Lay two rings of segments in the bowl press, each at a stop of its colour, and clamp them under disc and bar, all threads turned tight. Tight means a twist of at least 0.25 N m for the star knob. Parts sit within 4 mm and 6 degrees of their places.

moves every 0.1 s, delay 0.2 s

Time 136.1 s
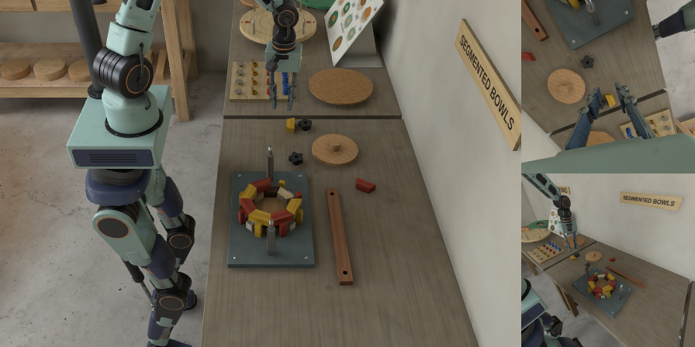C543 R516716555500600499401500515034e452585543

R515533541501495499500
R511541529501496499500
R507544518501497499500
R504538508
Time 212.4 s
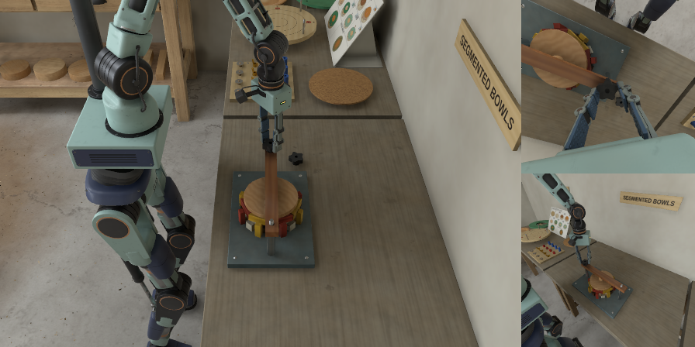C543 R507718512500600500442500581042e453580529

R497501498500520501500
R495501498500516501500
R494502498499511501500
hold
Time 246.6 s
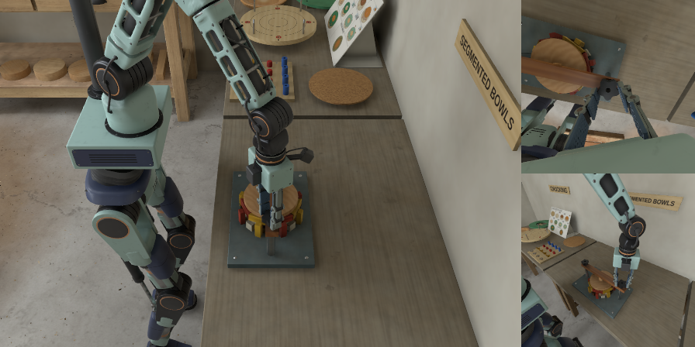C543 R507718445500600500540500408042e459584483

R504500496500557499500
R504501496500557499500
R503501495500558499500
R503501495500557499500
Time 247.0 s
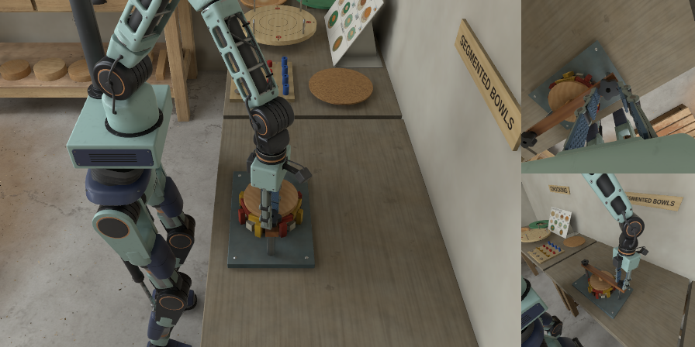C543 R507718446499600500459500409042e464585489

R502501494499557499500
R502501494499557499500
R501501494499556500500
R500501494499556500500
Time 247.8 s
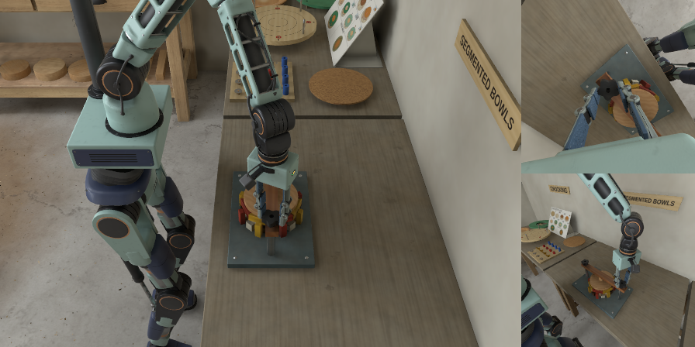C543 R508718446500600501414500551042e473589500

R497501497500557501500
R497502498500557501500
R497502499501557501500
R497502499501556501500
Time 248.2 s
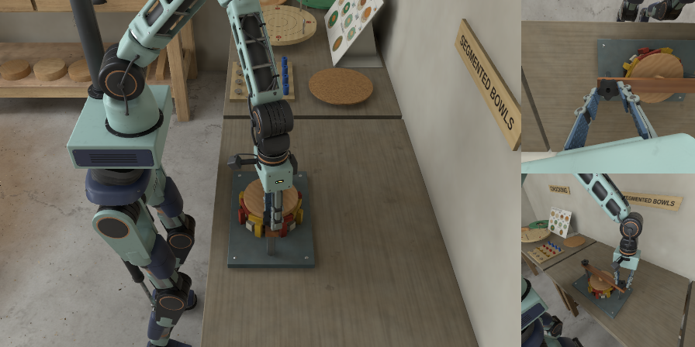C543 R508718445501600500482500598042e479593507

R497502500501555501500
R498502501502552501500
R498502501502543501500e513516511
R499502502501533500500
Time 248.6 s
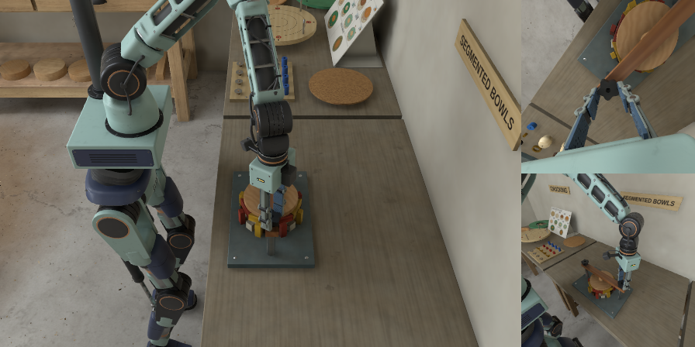C543 R508718444500600499567501574042e486601516

R499502502501521500500
hold
hold
R500502502501501500500
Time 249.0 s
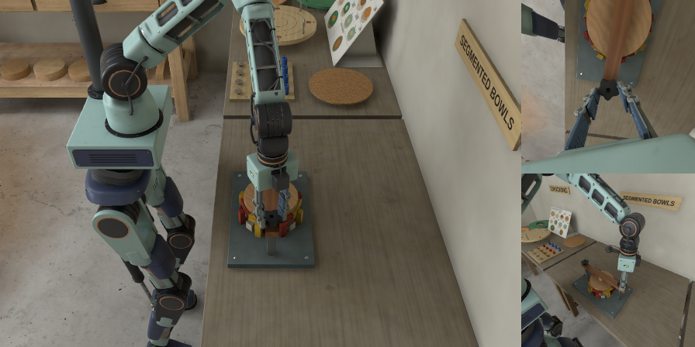C543 R508718444500600499591500542042e488604518

hold
hold
R500502502501500500516
hold
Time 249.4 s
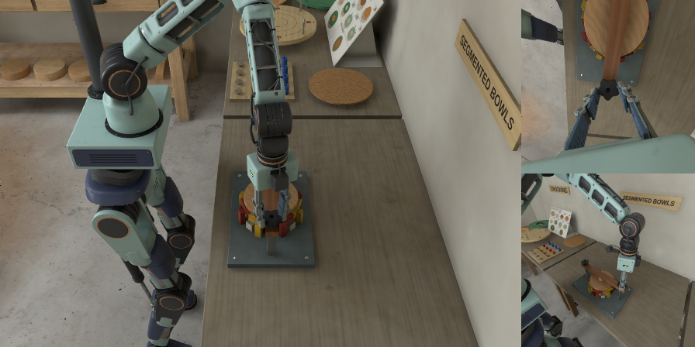C543 R508718444500600499592500540042e488604518

hold
hold
hold
hold
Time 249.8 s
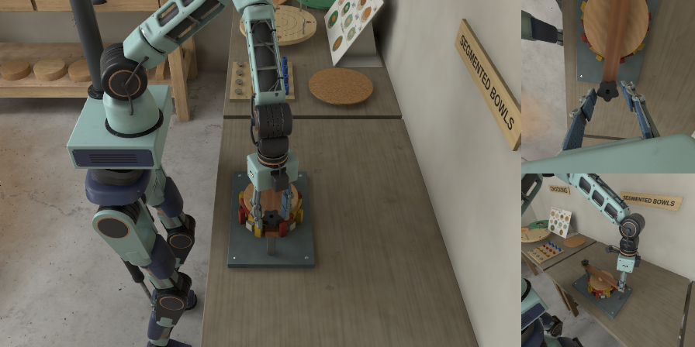C543 R508719444500600500592500540058e489605518

R500499500500494500500
R500498500500484500500
R500498500500472500500
R500499500500459500500
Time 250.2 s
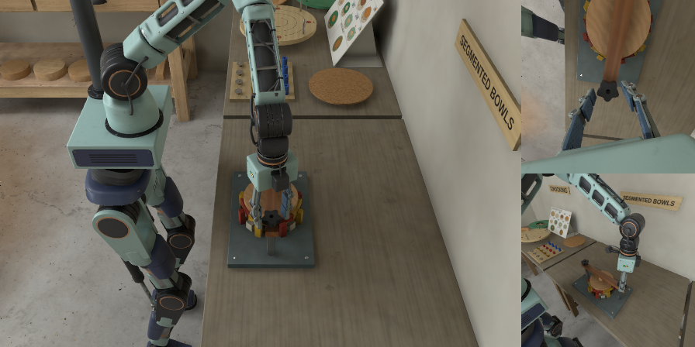C543 R508718444500600500589500546058e488604518

R500500499499450499500
R500500499499445499500
R500500500500443500500
R500500500500443500500e488488486
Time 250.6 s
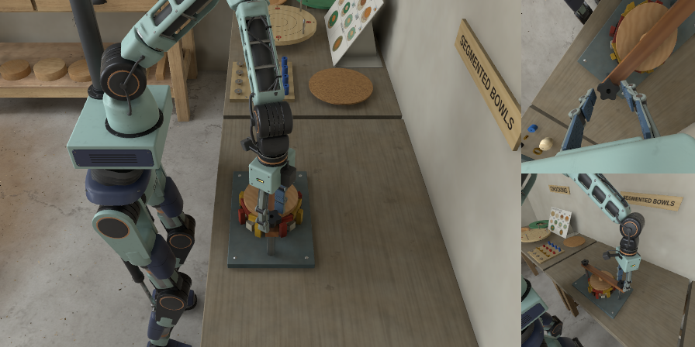C543 R508718444500600500544500590058e484599513

R500499500500443500500
R500499500499443500500
R500500499499443500500
R500500500500443500500
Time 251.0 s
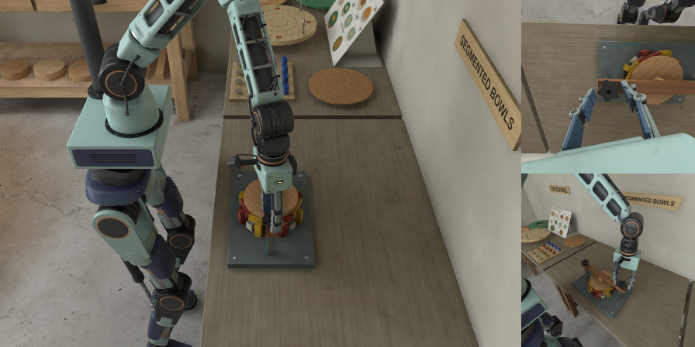C543 R508718444500600500461500592058e479593507

R500499500500444500500
R500499499500444500500
R500500500500443500500
R500500500500443500500
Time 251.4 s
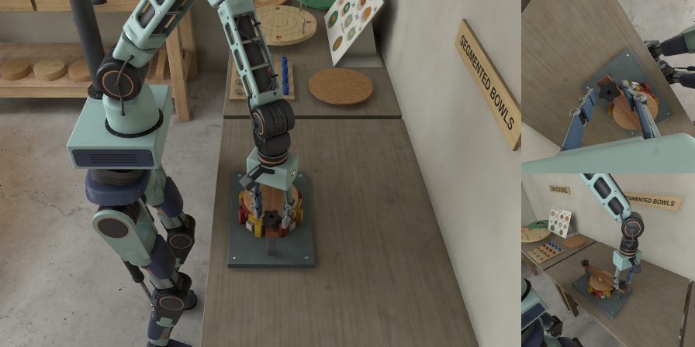C543 R508718444500600500405500530058e473589500

R500500500500443500500
R500500500500444500500
R500500499500444500500
R500500499500443500500
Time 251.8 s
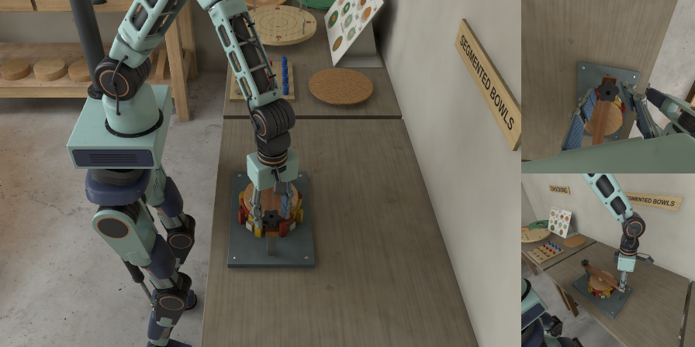C543 R508718444500600500421500439058e467586491

R500499500500443500500
R500500500499442500500
R499500500499445500500
R499500500500447500500
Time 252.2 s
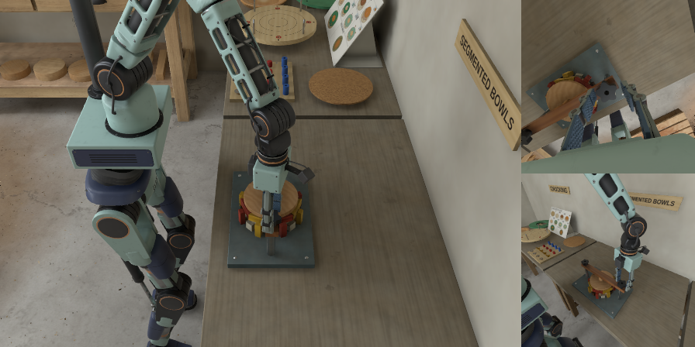C543 R508718444500600500485500401058e463585487

R500500500500455500500
R501500500500466500500
R500500500500478500473
R500500500500490500500
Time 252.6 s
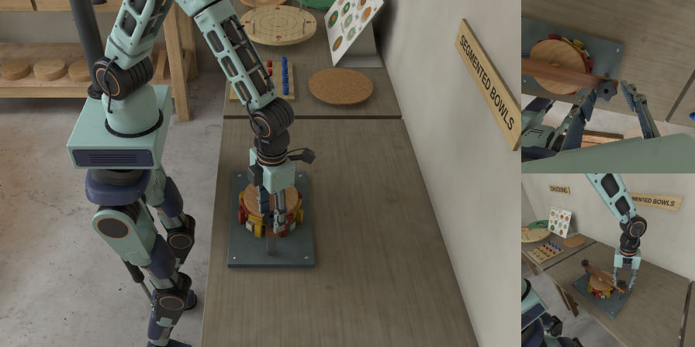C543 R508718444500600500555500416058e459584482

R500500500
hold
hold
hold
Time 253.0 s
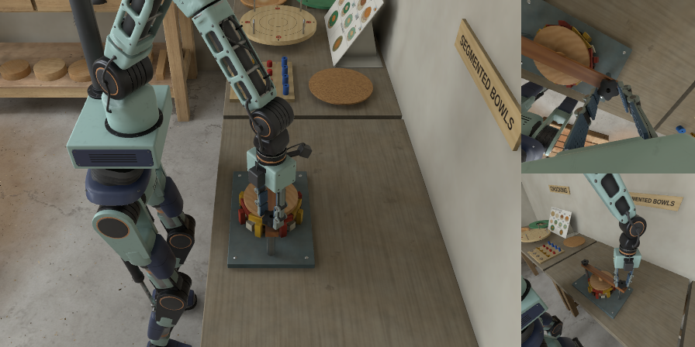C543 R507718445499600501567501425042e458584481

R503500497499506499500
R503500497499515499500
R503500497500526499500
R503500497500538499500
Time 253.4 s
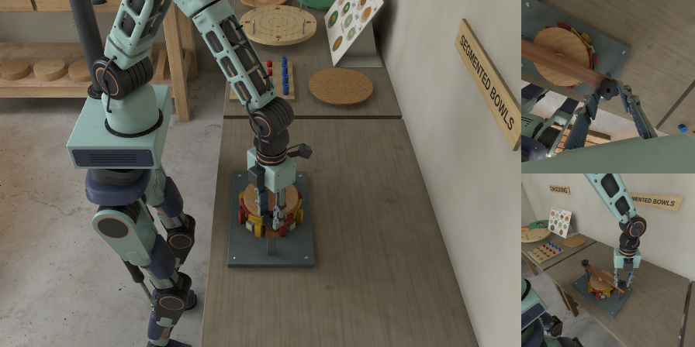C543 R507718445500600501562501422042e459584481

R503500497500547499500
R503500496500553500500e512502514
R503500496500556500500
R503500496500558500500
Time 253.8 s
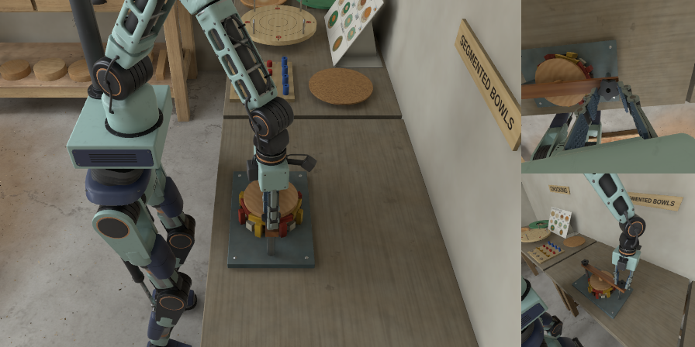C543 R507718445500600501510501400042e461584484

R502500495500557499500
R502500495499557499500
R502501495499557499500
R501501495499557500500
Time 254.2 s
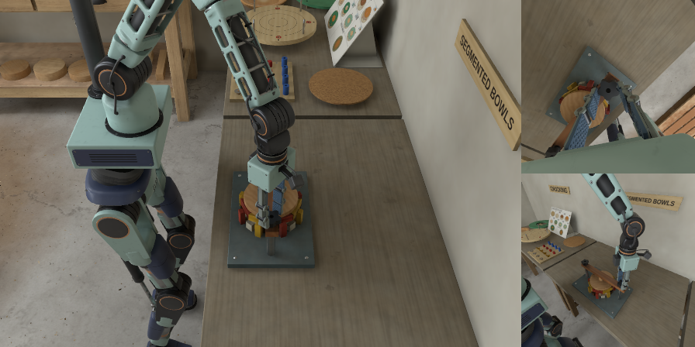C543 R507718446499600501433500426042e465585490

R501501495500558500500
R500501495500557500500
R500501495499557500500
R499501495499557500500
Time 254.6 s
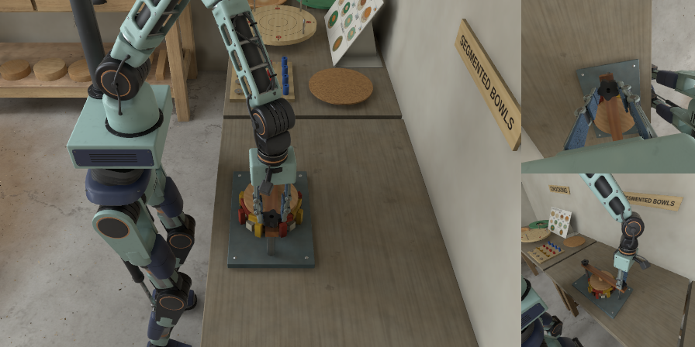C543 R508718446500600501400500500042e470587495

R499501496499557501500
R499501496500557501500e517512519
R498501497500557501500
R498501497500557501500
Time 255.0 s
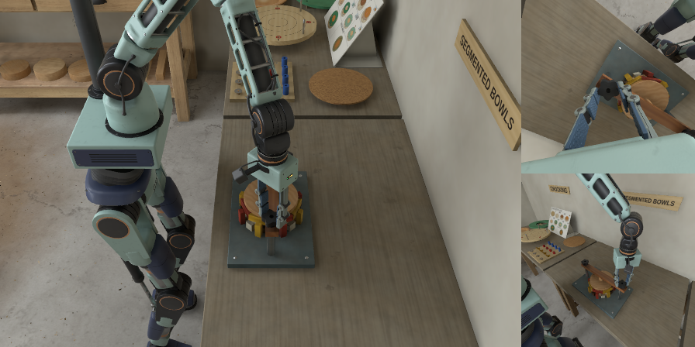C543 R508718445501600501440500580042e476591504

R498501498500554501500
R498501498501549501500
R498501499501543501500
R499501499501537501500
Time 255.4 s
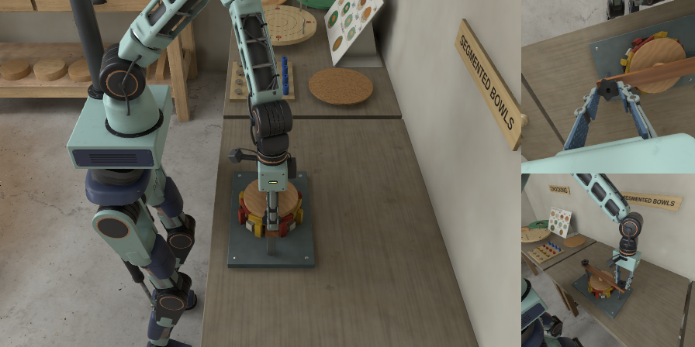C543 R508718445501600500506500600042e480594509

R499501499501531501500
R499501500501527501500
R499502500501526500500
R499502500500523500500
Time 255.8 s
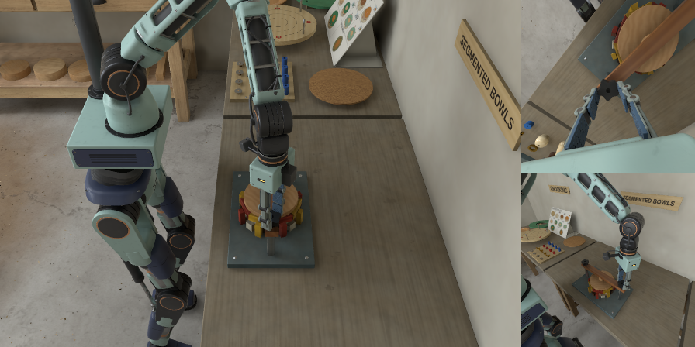C543 R508718444500600500553500585042e484599513

R500502500500520500500
R500501500500518501500
R500501500500514501500
hold
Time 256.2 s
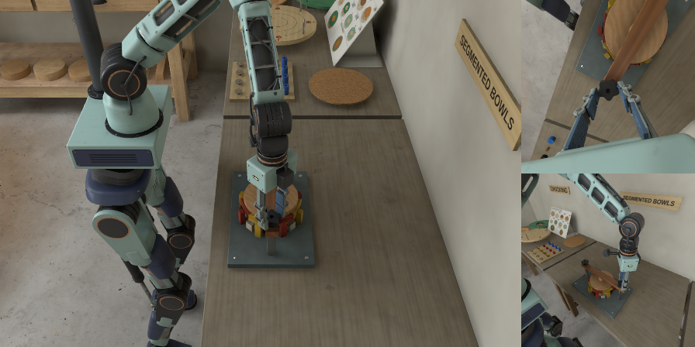C543 R508718444500600500574500567044e486601515

hold
R499501500501502500516
hold
R500500500500502500500
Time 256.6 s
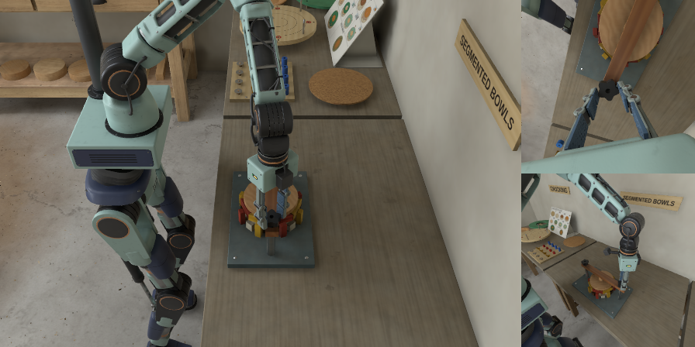C543 R508718444500600500579500562044e487602516

hold
hold
R500500499
hold
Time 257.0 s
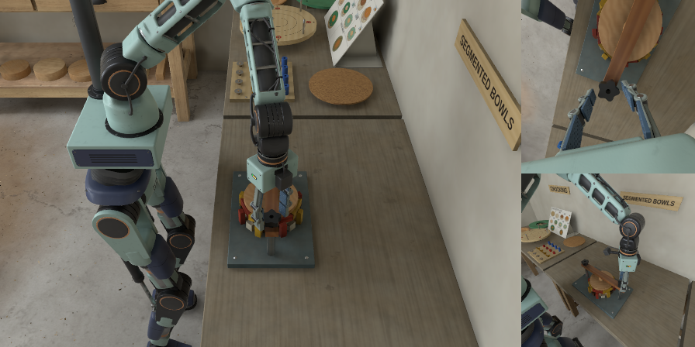C543 R508718444500600500580500560060e487602516

hold
hold
R500494500
R500487500
R500477500
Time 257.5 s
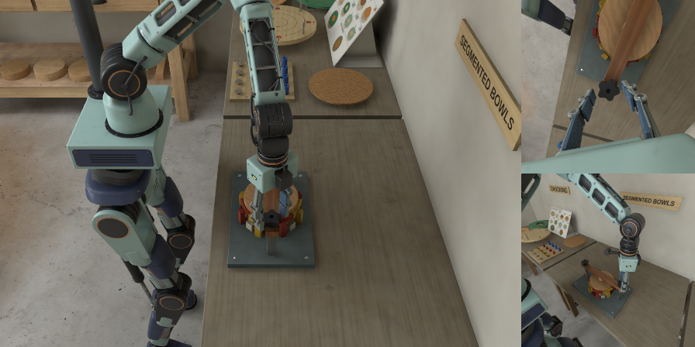C543 R508718444500600500580500560060e487602516

R500470500
R499467500e488489508
R499469500e490491508
R500476500
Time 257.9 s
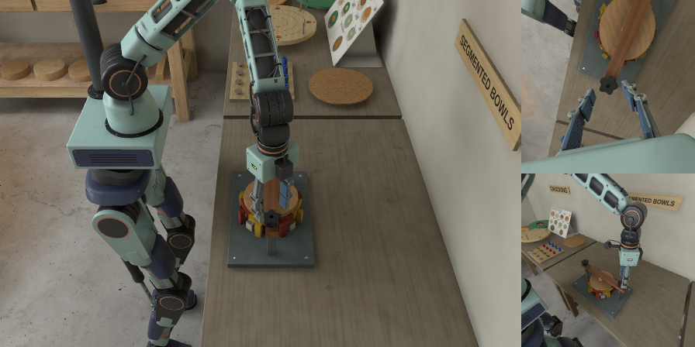C543 R508709444500600500580500560060e483598518

R500484500
R500492500
R500496500
R501498500
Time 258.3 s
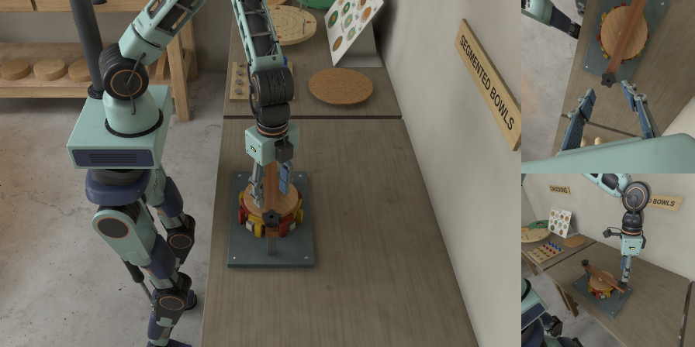C543 R507698444500600500580500560060e479595521

hold
hold
hold
hold
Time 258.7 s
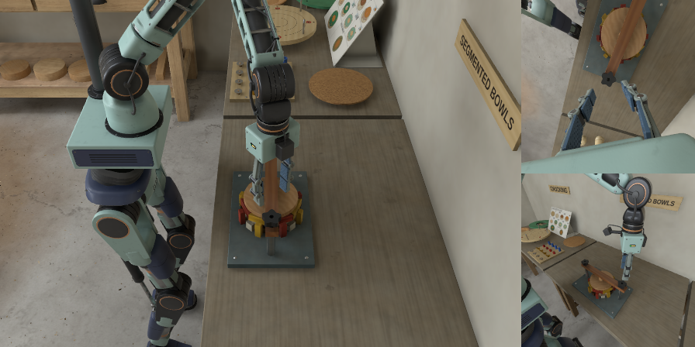C543 R508697444500600500580500560060e479595521

hold
hold
hold
hold
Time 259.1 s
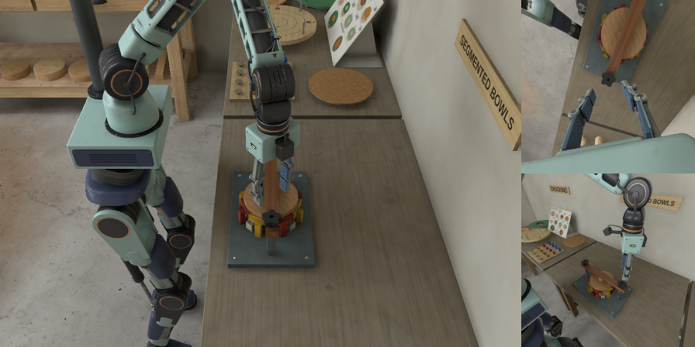C543 R508697444500600500580500560060e479595520

hold
hold
hold
hold
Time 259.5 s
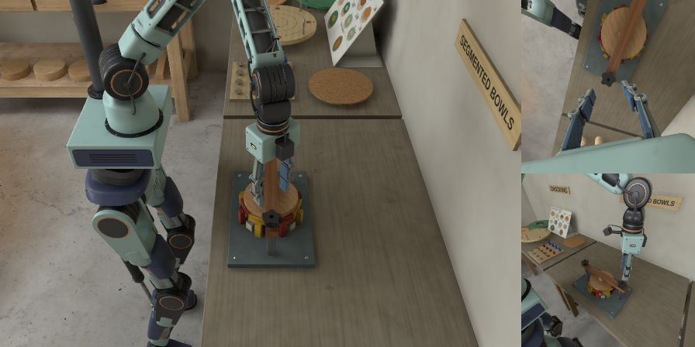C543 R508697444500600500580500560060e479595520

done
